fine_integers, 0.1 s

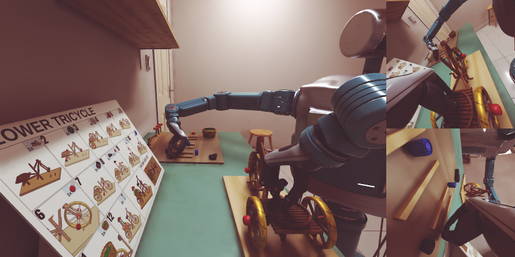R 479 -543 826, 70 12 -71, -17 98 0, 4, tips 15 33 124, 16 59 125, 6 44 72. L 580 -82 891, 0 -1 -100, 29 96 -1, 0, tips 15 -37 124, 16 -55 125, 6 -44 74. Base. Camera 923 10 1121, -69 -67 -25, -69 72 -1
47862,-54286,82646,-2064,23464,836,375,1454,3254,12415,1574,5891,12537,640,4366,7182,57970,-8166,89109,4592,31024,-116,0,1513,-3713,12423,1612,-5545,12527,618,-4351,7425,0,0,0

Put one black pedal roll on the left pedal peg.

47946,-54318,83238,-2048,23542,883,0,1557,3803,12234,1618,5330,12381,638,4365,6944,58107,-8073,87502,4606,31081,-3,6,1510,-3689,12444,1512,-5944,12626,616,-4359,7364,0,-1,-1
